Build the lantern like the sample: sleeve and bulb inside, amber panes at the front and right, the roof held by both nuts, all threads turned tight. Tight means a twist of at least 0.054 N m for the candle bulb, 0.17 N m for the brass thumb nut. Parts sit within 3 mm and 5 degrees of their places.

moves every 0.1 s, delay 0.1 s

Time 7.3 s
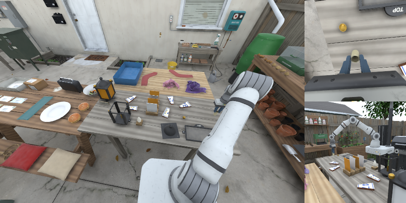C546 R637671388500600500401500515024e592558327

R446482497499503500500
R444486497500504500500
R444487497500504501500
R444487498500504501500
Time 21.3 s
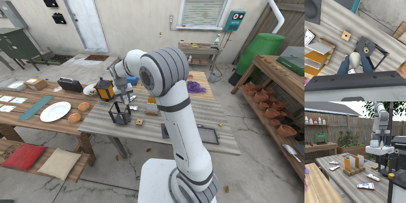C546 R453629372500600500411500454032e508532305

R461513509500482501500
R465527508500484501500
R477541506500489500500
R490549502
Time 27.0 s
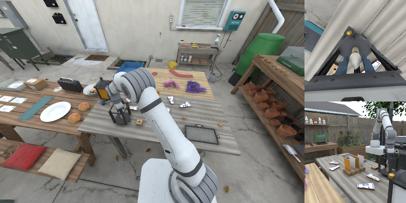C546 R436663375499600500433499574039e489552319

R500500500500443500500
R500500500500443500500
R500500500500443500500
R500499500500443500500
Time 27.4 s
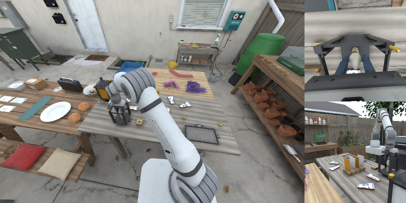C546 R436664375499600500400499500039e489552319

R500499500500443500500
R500500500501442500500
R500500500501442500500
R500500499500443500500
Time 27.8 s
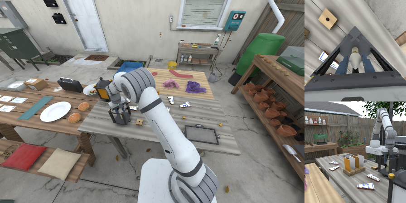C546 R436663376499600500432499426039e489552319

R500499500500443500500
R500500500500443500500
R500500500500443500500
R501500500501443500500
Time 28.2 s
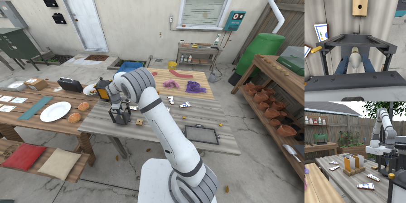C546 R436663375499600500499500400039e489552319

R501500500501442500500
R500499499500442500500
R499500500500443500500
R500500500500443500500
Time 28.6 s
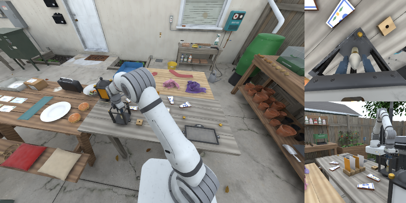C546 R436663375499600500580501440039e489552319

R501500500501443500500
R500499500501443500500
R500499500500446500491
R500500500500464500500
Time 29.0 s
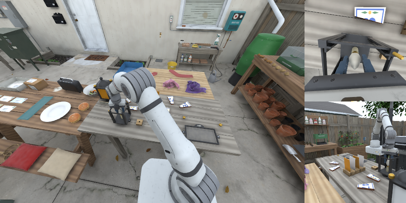C546 R436663375499600500598501518039e489552319

R500500500500484500500
hold
hold
R501500499500500500497
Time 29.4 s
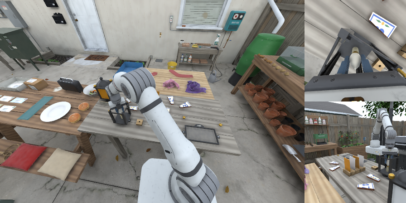C546 R436663376499600500587501549032e489552319

hold
hold
R501500500500523500500
R501500500500546500500
R501500499500557500500
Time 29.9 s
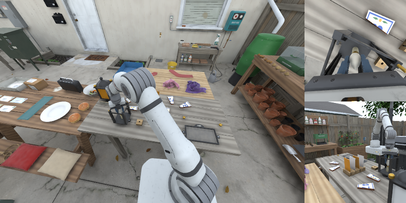C546 R436663376499600500595501530032e490552319

R500500499499558500500
R500500499499557500500
R500500499500557500500
R500500500500557500500
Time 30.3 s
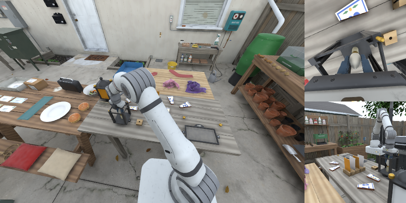C546 R436663375499600500587501450032e489552319

R500500500500557500500
R500500500500557500500
R500500500500558500500
R500500500500558500500
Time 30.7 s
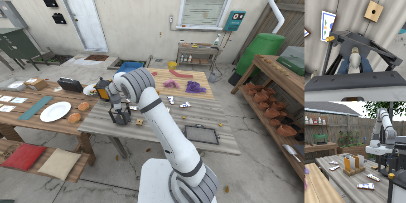C546 R436664376499600500521500402032e489552319

R500500500500555500500
R500500500500542501500
R500500500500528501500
R500500500500520500500
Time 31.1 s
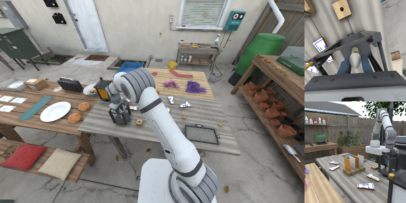C546 R436664375499600500454500411032e489552319

R500500500500518500500
R500500500500519500500
R500500500500522500500
R500500500500534500500
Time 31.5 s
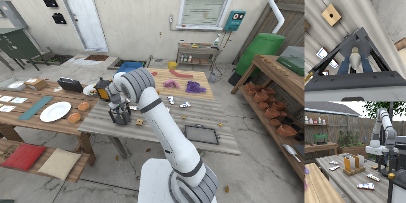C546 R436664375499600500431500428032e489552319

R500500500500548500500
R500500500500555500500
R500501500500554501500
R500500500500542501500
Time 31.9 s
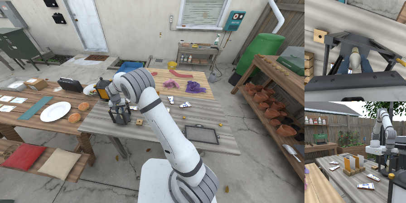C546 R436664375500600500401500487032e489552319

R500500500500528500500
R500500500500521500500
R501500500500519500500
R501500500500519500500
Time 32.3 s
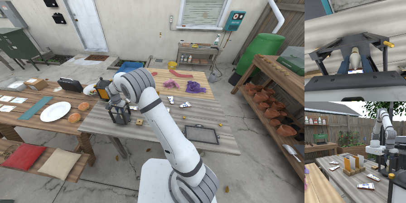C546 R436664375499600500403499526032e489552319

R501500500500521500500
R501500500500534500500
R501500500500548500500
R501501500500555500500
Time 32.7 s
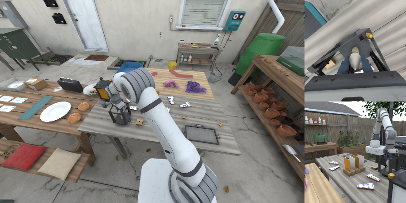C546 R436664375499600500419499558032e489552319

R501501500500554501500
R501500500500542501500
R501500500500528500500
R501500500500521500500
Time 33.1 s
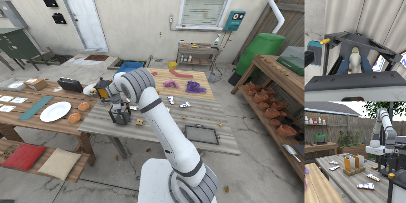C546 R436664375499600500478500598032e489552319

R501500500500519500500
R501500500500519500500
R501500500500521500500
R501500500500534500500
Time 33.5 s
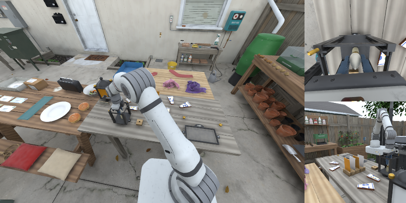C546 R436664376499600500511500599032e489552319

R501501500500544500507
R501501500499534500500
R501500500499512500500
R500500500500482500500
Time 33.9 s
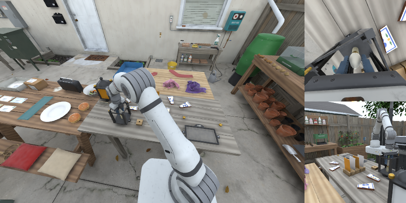C546 R436664376499600500554501584037e489553320

R500499499501457500500
R500500499501445500500
R500500500500443500500
R499500500500443499500
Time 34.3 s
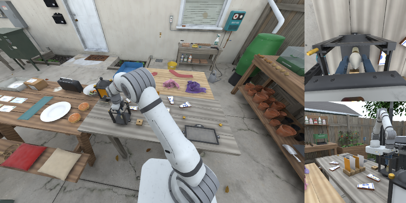C546 R436664375499600500499500600039e489552319

R500499500500442500500
R500500500500442500500
R500500500500443500500
R500500500500443500500
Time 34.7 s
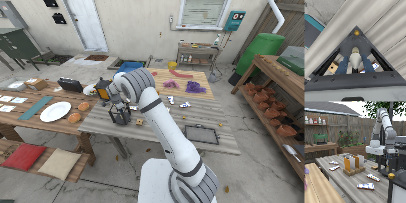C546 R436664376499600500425499566039e489552319

R500500500500443500500
R501499500500443500500
R500500500500443500500
R500500500500442500500
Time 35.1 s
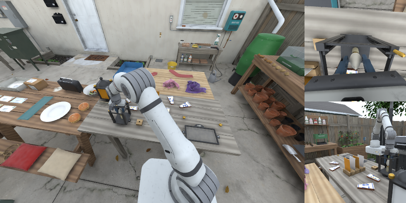C546 R436664375499600500400499500039e489553319

R500500500501442500500
R500499500501443500500
R500499499500446500500
R500500500500458499500
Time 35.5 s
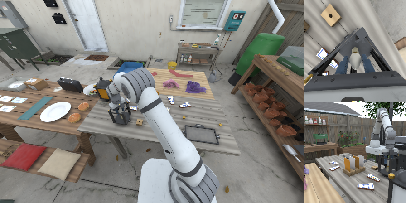C546 R436664376499600500440499420039e489552319

R500500500500472500500
R500500500500479500500
R500500500500481500500
R500500500500482500500
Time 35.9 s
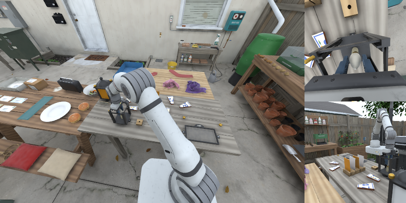C546 R436664376499600500479500402039e489553319

R500500499500479500500
R500499499500466500500
R500500500500452500500
R500500500500445500500
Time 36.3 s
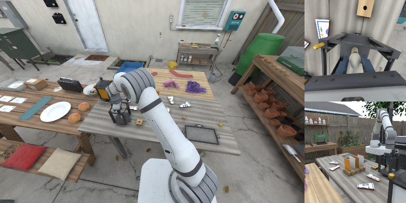C546 R436664375499600500520500402039e489553319

R501500500501443500500
R500499500501442500500
R500499500500442500500
R500500500500443500500
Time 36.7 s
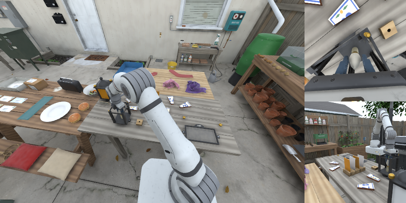C546 R436664375499600500586501449039e489552319

R500500500500443500500
R500500500500443500500
R500500500500446500491
R500500500500464500500
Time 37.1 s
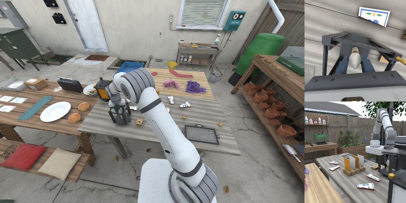C546 R436664376499600500596501528039e489553320

R500500500500484500500
hold
hold
R500500500500500500497
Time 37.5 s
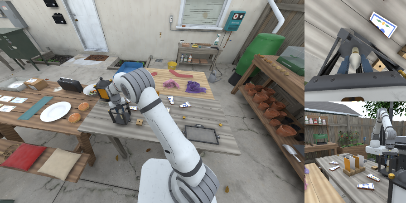C546 R436664376499600500587501550032e489553320

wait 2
R500500500500523500500
R500500500500546500500
R500500500500557500500
R500500500500557500500
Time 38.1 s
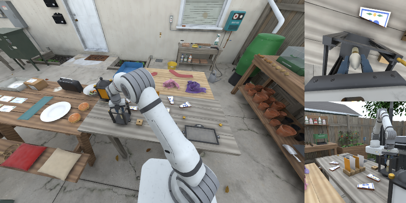C546 R436664375499600500598501520032e489553320

R500500500500557500500
R500500500500557500500
R500500500500558500500
R500500500500558500500
